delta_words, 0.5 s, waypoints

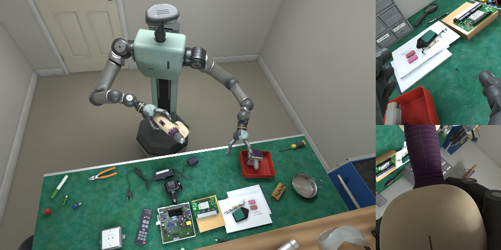R -36 946 649, 87 29 -39, 47 -69 55, 39, tips 0 -34 144, 23 17 145, 0 23 147, -23 29 146. L 398 1098 552, -13 45 -89, -86 40 32, 111, tips 0 64 147, 23 -65 148, 0 -65 148, -23 -65 148. Camera 2083, 7 83 56, 100 -9 0

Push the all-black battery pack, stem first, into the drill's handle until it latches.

R left 41 down 10 near 5 tipright 3 close 15t500549474i500476488m500472488r500470489 L left 106 up 20 near 47 tipnear 7 cw 12 tipright 15 open 8t500506498i500497499m500497499r500497499
